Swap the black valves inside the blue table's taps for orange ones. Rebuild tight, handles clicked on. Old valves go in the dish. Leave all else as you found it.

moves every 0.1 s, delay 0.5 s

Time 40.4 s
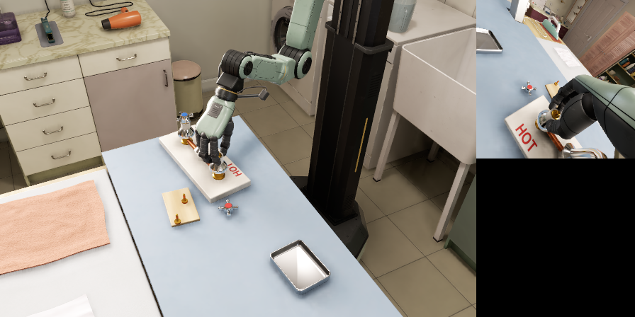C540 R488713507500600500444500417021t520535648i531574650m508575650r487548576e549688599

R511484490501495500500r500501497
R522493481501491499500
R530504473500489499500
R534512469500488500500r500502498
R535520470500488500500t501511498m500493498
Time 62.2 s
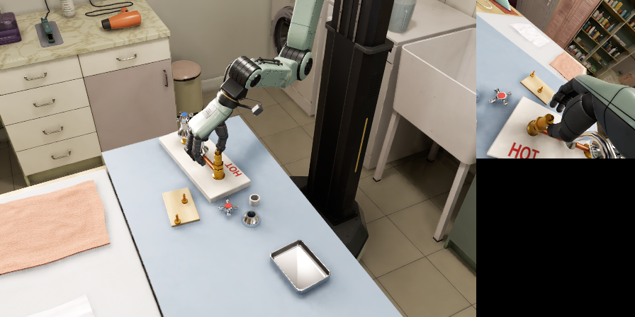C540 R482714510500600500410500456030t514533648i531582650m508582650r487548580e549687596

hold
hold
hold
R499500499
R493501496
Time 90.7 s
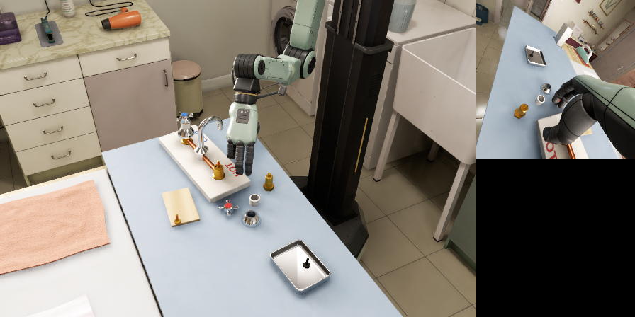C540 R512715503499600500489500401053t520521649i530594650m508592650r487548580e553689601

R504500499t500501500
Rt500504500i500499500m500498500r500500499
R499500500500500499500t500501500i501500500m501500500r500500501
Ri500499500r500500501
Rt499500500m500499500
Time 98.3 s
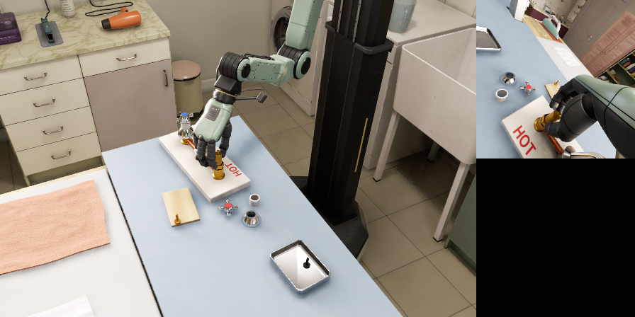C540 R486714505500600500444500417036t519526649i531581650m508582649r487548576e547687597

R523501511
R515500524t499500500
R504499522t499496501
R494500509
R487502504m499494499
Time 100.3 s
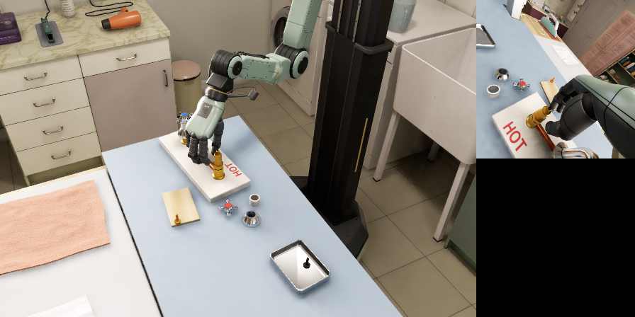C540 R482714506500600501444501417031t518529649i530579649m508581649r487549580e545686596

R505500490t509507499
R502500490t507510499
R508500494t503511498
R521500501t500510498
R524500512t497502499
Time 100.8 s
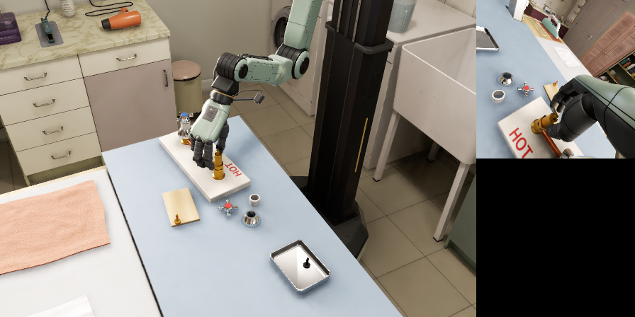C540 R486714504500600501444500417038t516524649i530581650m508581649r487549580e547687596

R516500524t496497501
R504500521t496496501
R493501508t497497501
R486502505
R484502510m499494499
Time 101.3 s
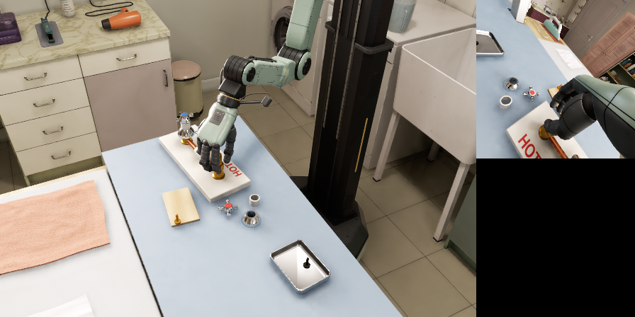C540 R493715502500600500444500417028t524535648i530581650m508581649r487549580e550688598

R484501513m499493499
R484501513m499491499
R488500512m500492498
R494501512i499493499m500499500
R491501505i499490498m500502500
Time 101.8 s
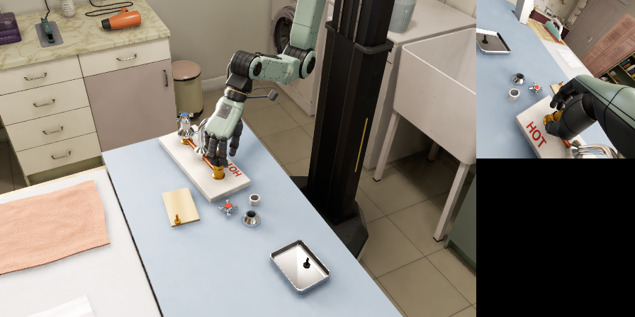C540 R492714509500600500444500417035t519531649i530581650m509588651r487549580e551689602

R482501494i499488498m500503501
R491500486i499490498
R513500482i500499500m500501500
R521500485i500503501
hold
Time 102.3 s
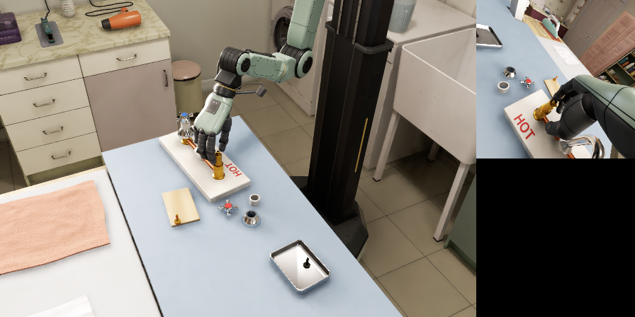C540 R486714514500600500444500417034t519531649i531589651m508579649r487549580e549689603

hold
R499500501i500501500
hold
hold
hold
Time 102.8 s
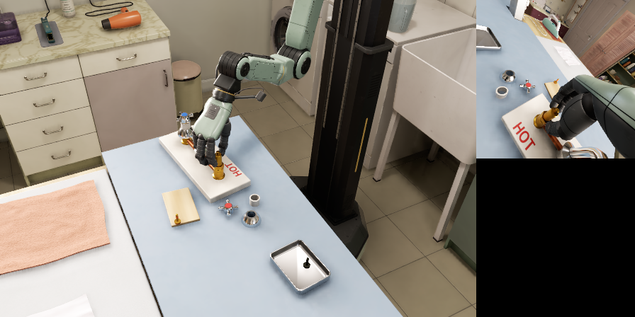C540 R488715507500600501444500417031t519531649i531580650m508582650r487549580e549688599

hold
R500500500
hold
hold
hold
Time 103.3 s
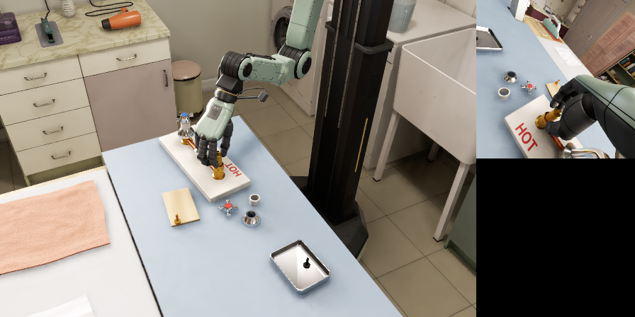C540 R488715507500600500444500417032t519531649i531582650m508582650r487549580e549688599

R496500494
R493500488
R496500489
R501500492
R502501492t502508499
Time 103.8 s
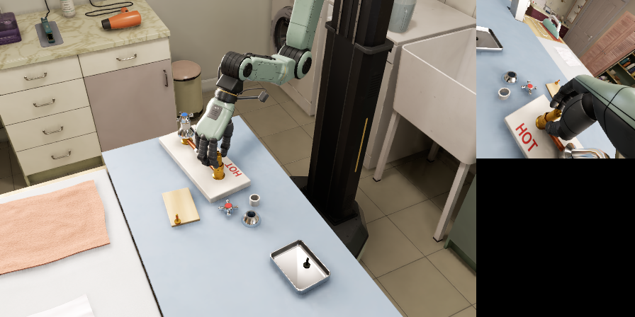C540 R488715507500600500444500417032t519531649i531582650m508582650r487549580e549688599

R503501491t502509498
R514501495t502511498
R524500502t501512498
R520500515t500504500
R510500524t499498501
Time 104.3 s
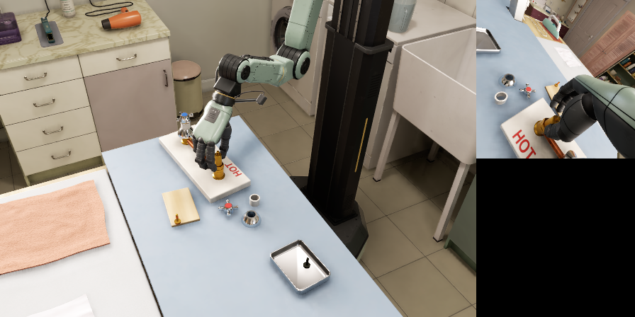C540 R487715503500600501444501417039t518523650i531582650m508582650r487549580e547687596

R499500517
R491500506
R486502506m499495499
R485502509t500499500m499493499
R487501503m499492498
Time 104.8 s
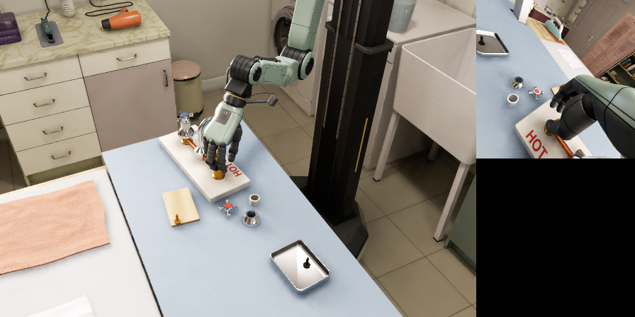C540 R495715506500600500444500417028t520534648i531582650m508582650r487549580e552689602

R490499493500498500500m499492498
R494499492500486500500m499495498
R498500495500473500500m500501500
R499501499500467500500m501503501
R499500501500465500500
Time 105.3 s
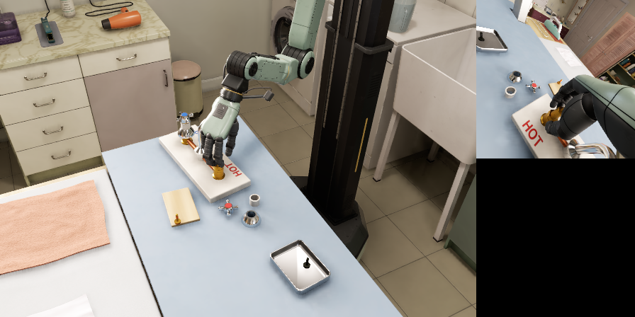C540 R490715510500600500444500417033t520531649i531582650m508585651r487549580e550689601

R500499501500463499500
R500504500500471499500
R500514499500487499500
R500516500500497500500
R500508501
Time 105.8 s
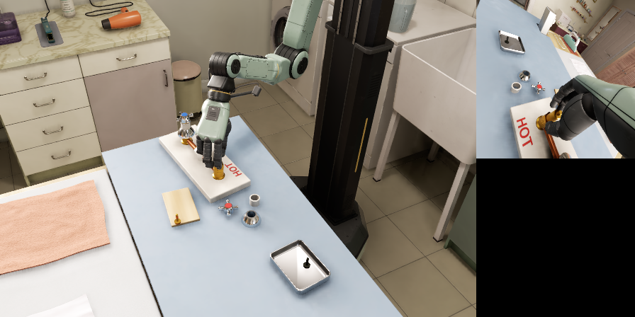C540 R488715507499600500482500402032t520531649i531582650m508581650r487549580e542686597

hold
hold
hold
R500500499500483499500
R500500500500467499500
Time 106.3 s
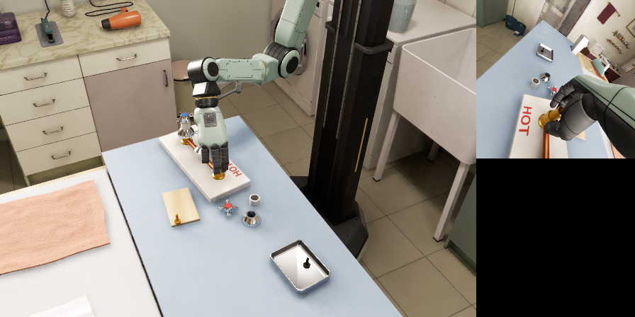C540 R488720507500600500516501401032t520530649i531582650m509582650r487549580e537684595

R499499500500473500500
R499499500500488500500
hold
R501499500
hold
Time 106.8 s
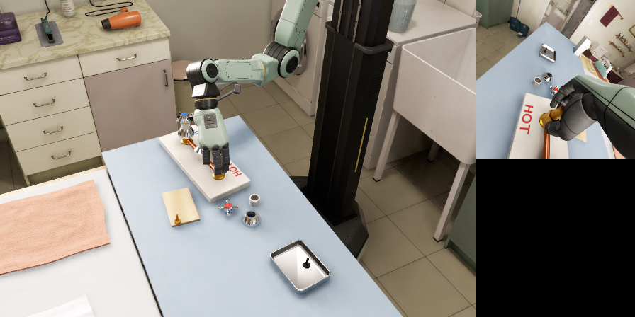C540 R488720507500600500533500405033t520530649i531582650m509582650r487549580e532681591

hold
hold
R499501500
hold
hold
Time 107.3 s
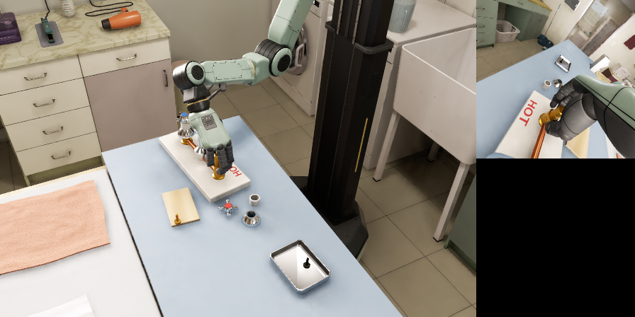C540 R488720507500600500549500413032t520530649i531582650m509582650r487549580e530679589

hold
R500499500t500502500i500498500m500499500
Rt500505500i500495500m500495500
R500500501t500506500i500494500
Rt500501500i500495500m500495500
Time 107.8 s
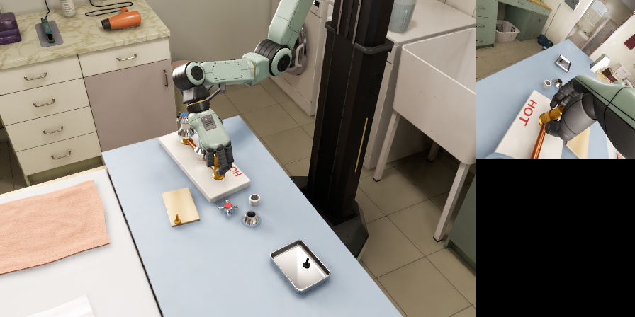C540 R488720507500600500549500413032t520530649i531582650m509582650r487549580e530679589

Rt500505498i500498499m500499499r500500499
R500501500500503500500t501512497i499495498m499496498r500500496
R500501500500518500500t502519494i499493497m499494496
R500500500500533500500i499492497m499494497r500500496
R501500500500538500500t502520494i499491497m500494498r500500497
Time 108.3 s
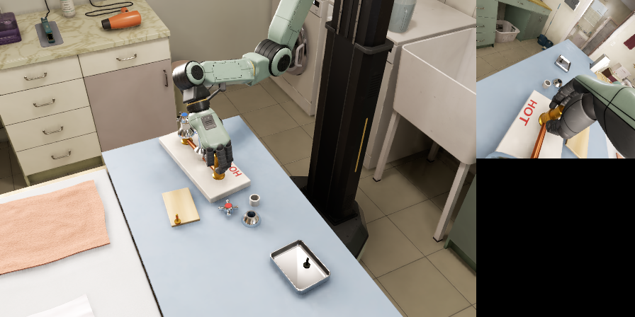C540 R488720508500600500549500413025t520533649i531577651m509577650r487549580e530679589

R501499499500538501500t502518494i498490497r500500497
R501499499499537501500t502519494i498489497r500500497
R501499499499535501500r500501497
R500499499500534501500
R500499499500534500500m500494498r500501497
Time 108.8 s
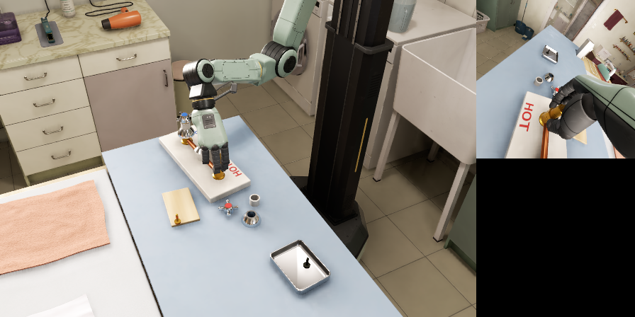C540 R488720508501600501510501400021t519536648i531577649m508575648r487549575e538685596

R500499499500532500500
R500499499500520501500
Rr500501498
R499499499500501501500
hold
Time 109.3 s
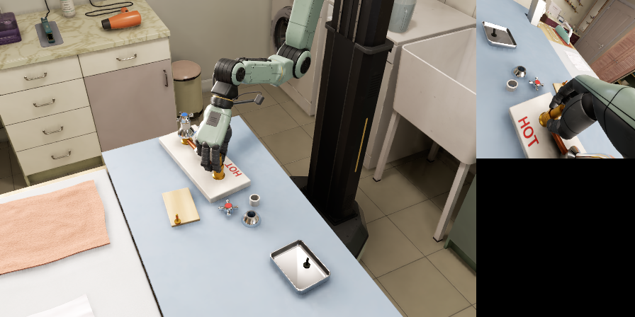C540 R488720508501600500445501416020t519536648i531577650m508575649r487550570e549689601

R499499499500502500500
R500499499500512500500
R500499499500525500500t504519495r500501500
R500499499500531500500
R499499499500531500500
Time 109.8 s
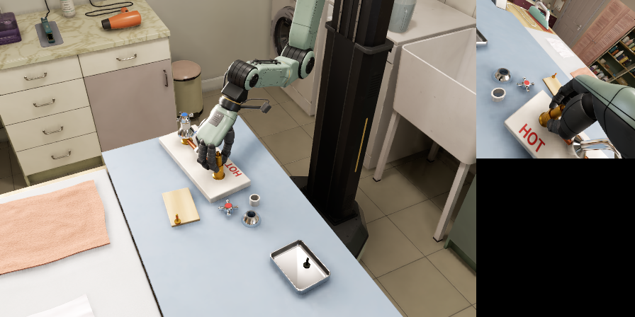C540 R488720508500600500431500427020t518536648i531576649m508575649r487551567e551689601

R499499499500520501500
R499499499501508501500t506520494
hold
R499499500500500500500
Rt508520494
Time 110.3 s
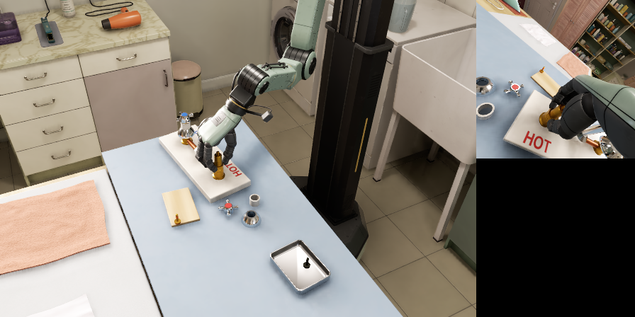C540 R488720508500600499407500462021t517536648i531576649m508575649r487552567e552688596

R499499500500502500500
R499499499500515500500
R499499499500530500500
R499499499500533500500
R499499499500520500500t511520494
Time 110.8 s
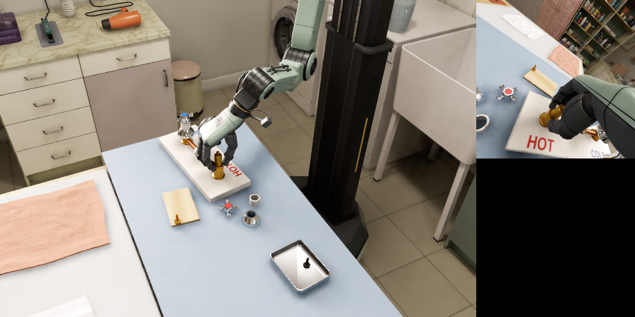C540 R488720508500600500405500468021t517536648i531575649m508575649r487552567e552688595

hold
Rt516521494m499491496
hold
Rt511514497i498494498m500494498
R499500500t502503500i499499500m500499500
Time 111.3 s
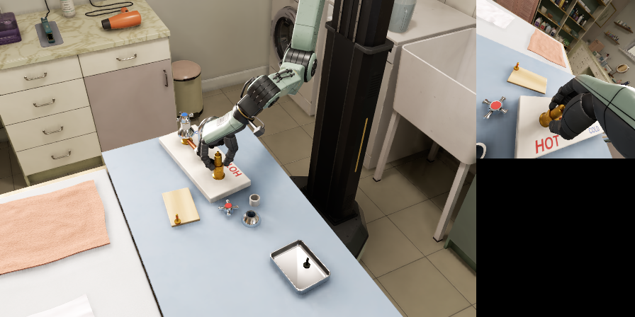C540 R488720507500600499400500507021t512536648i531575649m508577649r487552567e551685587

Rt500499500i500501500m500501500
Rm500501500
Rt501500500i500501500m500501500
Rt501500500i500501500m500502500
Rt501497500i500504500m500504500
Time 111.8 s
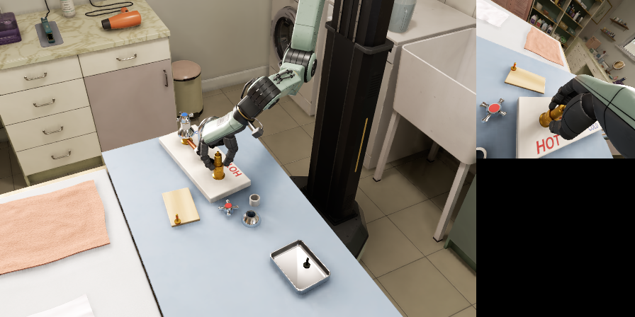C540 R488720507500600499400500507022t512535648i531575649m508577649r487552567e551685587

Rt504493500i500509500m500507500r500498504
R500498500t507489500i499512500m500510500r500499506
R500490500t506489500i499512500m500511500r500499506
R500479500t504489500i500511500m500512500r500499507
R500467500t501490500i500510500m500511500
R502464496501498500500i500508500r500498505
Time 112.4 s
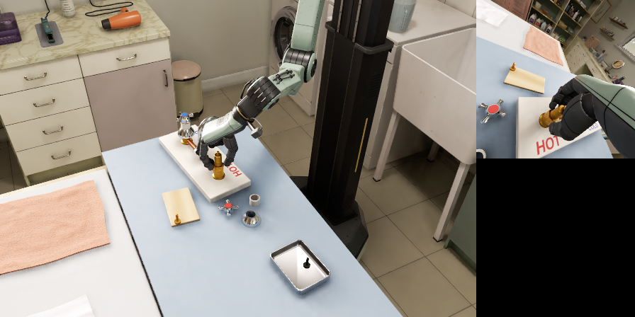C540 R488720508500600500400500508029t512532648i531579650m508581649r487552568e551684586

R508478486501493500500t501496500
R514495475500488500500
R518509468500485500500
R520517466500483500500
R520521466500482500500
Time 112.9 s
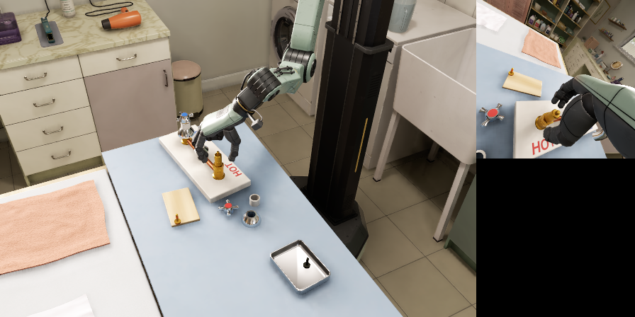C540 R488707507500600500400500507065t519514648i531598650m508599649r487549578e550683583

R520522466499482500500
R519521467499483499500
R519521467499483499500
R519521467499482500500
R517519470499482500500
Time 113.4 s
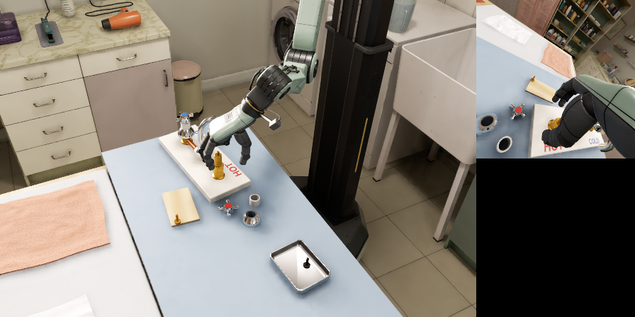C540 R497711492500600501402500481068t520513648i531600650m508600649r487548580e552681578

R513514477498483500500
R509510486498485500500
R504505494499492500500
R500501499499498499500
hold
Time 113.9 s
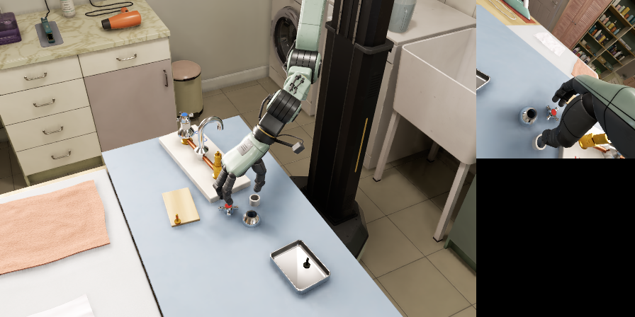C540 R508723474500600501414501450068t520513648i531600650m508600649r487548580e554679574

hold
R501511501t500504500i500497500m500498500
R501521501t500507500i500495500m500495500
R501521500i500495500
R500514500t500505500i500495500m500495500
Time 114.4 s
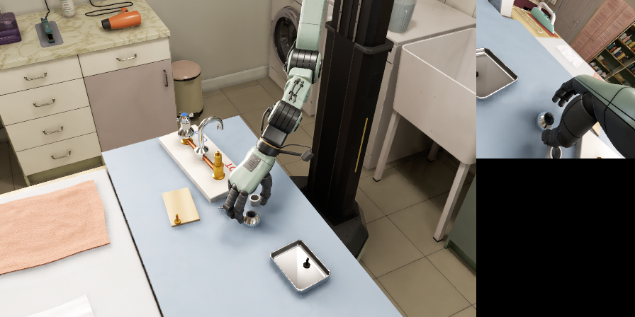C540 R511726468500600500424500436068t520513648i531600650m508600649r487548580e553679574

R500506500i500495500m500496500
Rt500503500i500495500m500496500
Rt500503500i500496500m500496500
Ri500496500m500496500
Rt500503500i500496500m500496500
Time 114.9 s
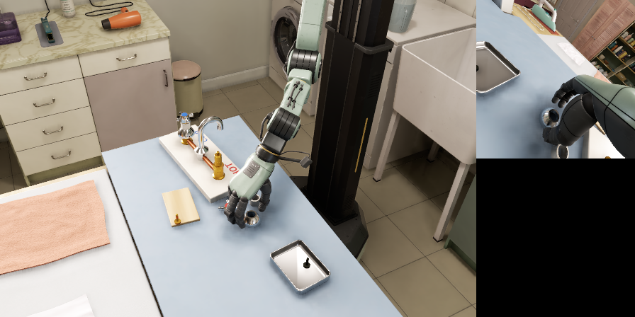C540 R511734468500600500423500436057t520519648i531595650m508595649r487548580e554679574

Rt500503500i500496500m500496500
Rt500503500i500496500m500496500
Rt500498500i500501500m500496500
Rt500503500i500499500m500499500
R500499500500499500500t500510499i500497499m500498499r500501497
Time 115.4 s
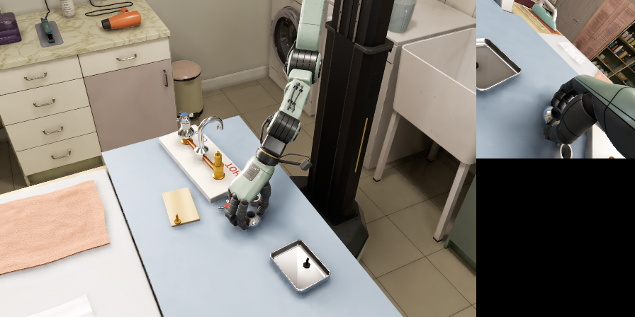C540 R511734468500600500423500436046t520523648i531588650m508588649r487548580e554679574

R500490501500498500500t501517498i499493499m500496499r500500496
R498478504500497500500m500494498
R492466512500495500500t501515497i499491499m500492498r500500497
R486459522500494500500r500500497
R481461531500494500500r500500497
R478467537501493500500m500492498r500501497
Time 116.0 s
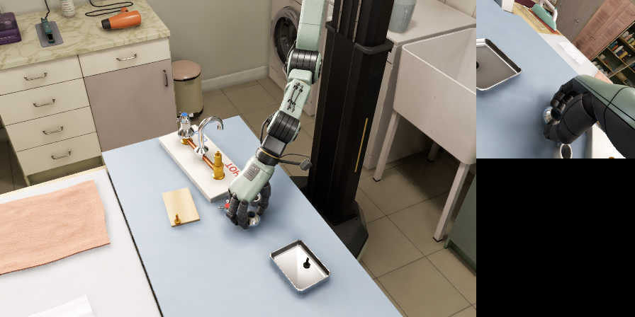C540 R511734468500600500424500435042t520525649i531586650m508586650r487549578e553679575

R476472540501493500500t501515497r500501497
R475474541501493500500
R474477543501493499500r500501497
R475481543501493499500
R479496536501494500500
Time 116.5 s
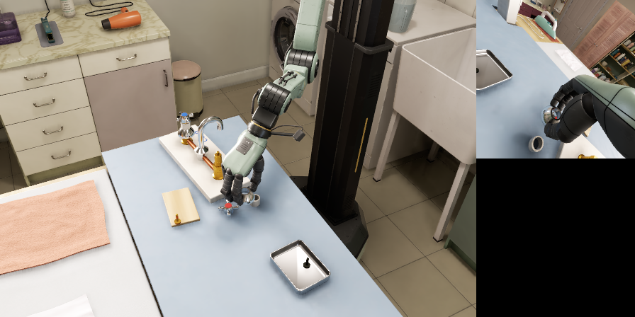C540 R504715479500600499431499428041t520526649i531586650m508586650r487548573e551683583

R483511526500496500500r500502499
R491518514501498500500
R497516504
R500509501
R500502500
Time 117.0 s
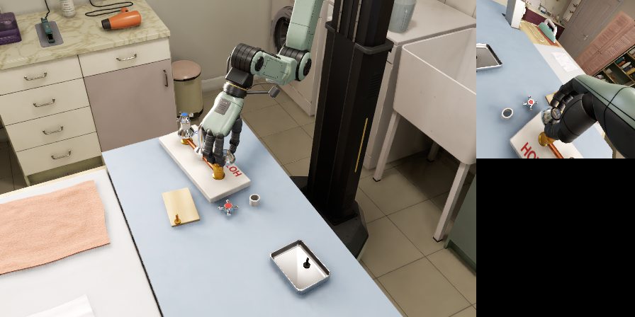C540 R490703504500600500442500418041t520525649i531586650m508586650r487550569e546686594

hold
hold
R500500500
hold
R500501501
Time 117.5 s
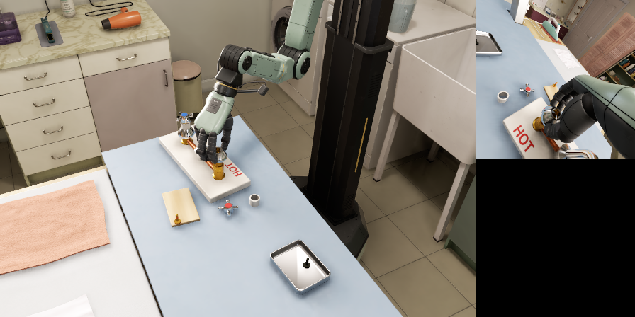C540 R488709507500600500444500417041t520525649i531586650m508586650r487552568e547688598

hold
R500503501
R500504500
R500505500
R500505500
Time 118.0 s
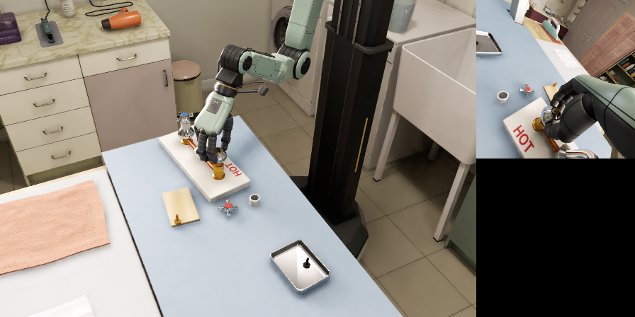C540 R488710507500600500444500417041t520525649i531586650m508586650r487552568e547688598

R500505500
R500505500
R500505501
R500505501
R500505500
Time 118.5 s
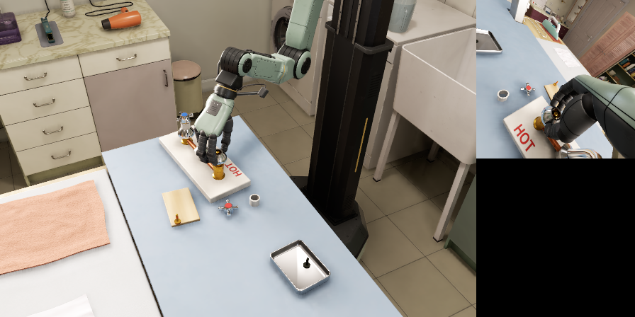C540 R488712508500600501444500417041t520525649i531586650m508586650r487552568e548688598

R500505500
R500505500
R500505500
R500505500
R500505500
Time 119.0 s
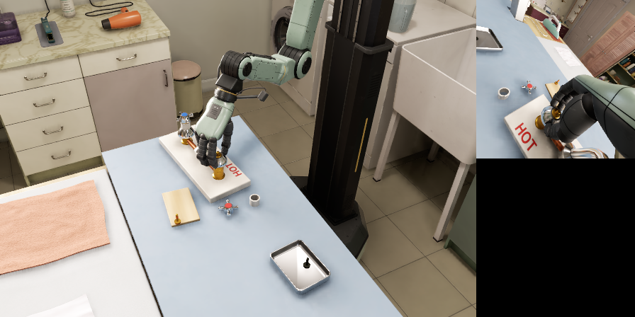C540 R488715508500600500444500417041t520525649i531585650m508586650r487552568e549688599

R500504500
R500504500
R500505500
R500505500
R500503500
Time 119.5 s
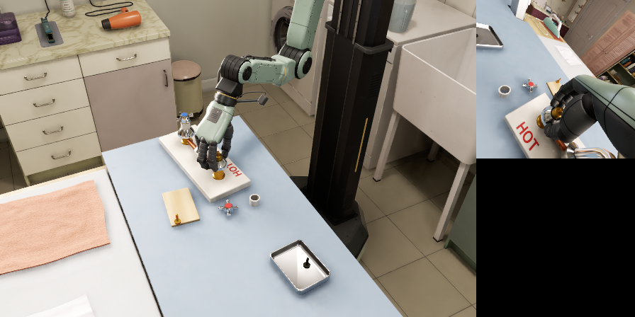C540 R488718508500600500444500417041t520525649i531585650m508586650r487552568e549689600

hold
Rt502515497r500500499
hold
Rt502512498i499494499m500494498
R500501500t500504500i500498500m500498500r500500501
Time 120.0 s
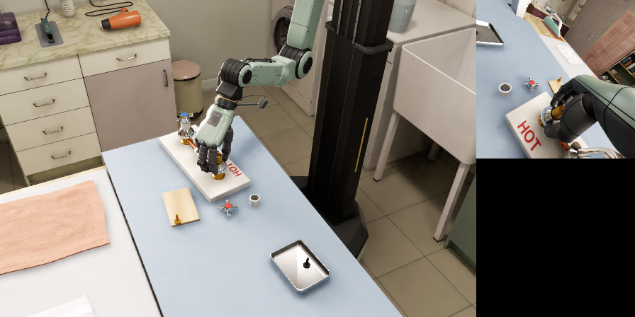C540 R488720508500600500444500417041t520525649i531585650m508585650r487552568e550689601

Rt499500500i500501500m500501500r500500501
Rt499500500
Rt500499500i500501500m500501500
Ri500501500m500501500
R500501500t500497500i500503500m500503500
Rt500493500i500508500m500508500r500499503
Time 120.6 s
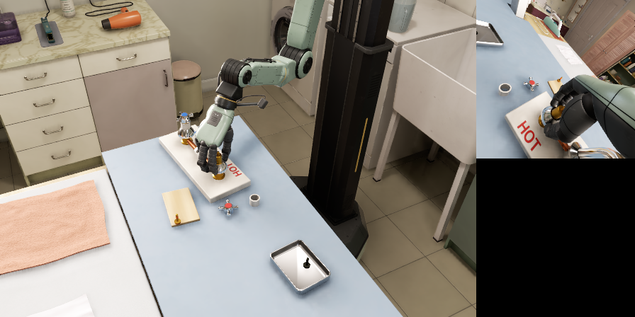C540 R488720507500600500444500417042t520524649i531586650m508586650r487552567e550689601

R500498500t500491500i500509500m500509500r500499506
R500489500t500495500r500499506
R500477500i500502500r500499506
R501464499500499500500r500498505
R505460495500497500500r500498505
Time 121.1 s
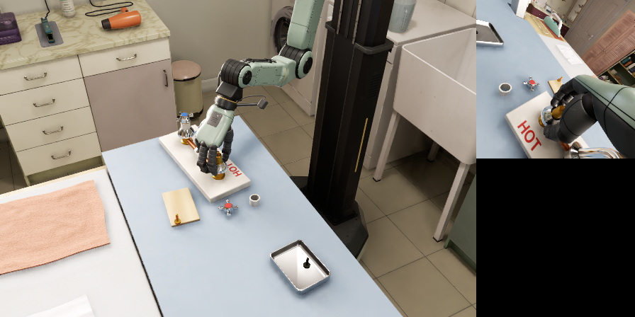C540 R488721508500600500444500417051t520521649i531591650m508590650r487552569e550689601

R518484485500492499500
R530514474500487499500
R534530470500485500500
R534532471500485500500
R533532473500484500500
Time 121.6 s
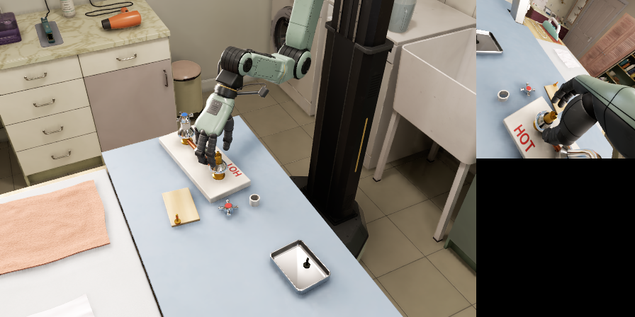C540 R489706507499600500446500416062t519515649i531597650m508597650r487549578e547687597

R531530474499484500500
R524524480499485500500
R517516486499486499500
R508508493499491499500
R502503498
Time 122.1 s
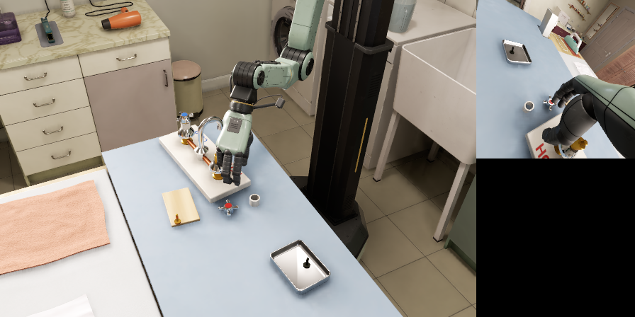C540 R508721490500600501474501404062t519515649i531597650m508597650r487548580e550687593

hold
R500500501
hold
hold
R500507500t500504500i500496500m500496500
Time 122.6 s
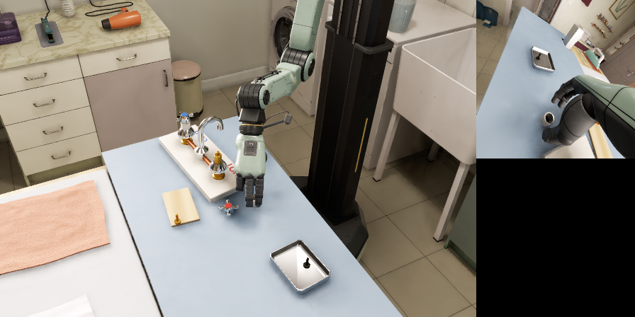C540 R514727485500600500490500401062t519515649i531597650m508597650r487548580e550686591

R500512501t500505500i500495500m500495500
R500513501i500494500m500494500
R499510500t500504500i500494500m500494500
R499508500t500504500i500494500m500494500
R500505500t500504500i500493500m500494500
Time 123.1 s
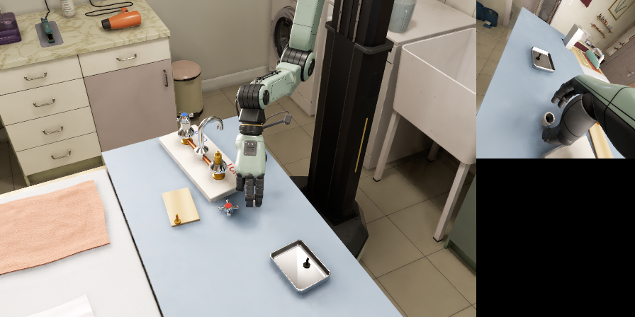C540 R514728485500600500490500401061t519516649i531596650m508596650r487548580e550686591

R500502500t500504500i500493500m500494500
Rt500505500i500493500m500494500
R500500500t500505500i500493500m500494500
Rt500505500i500493500m500494500
Rt500505500i500493500m500494500
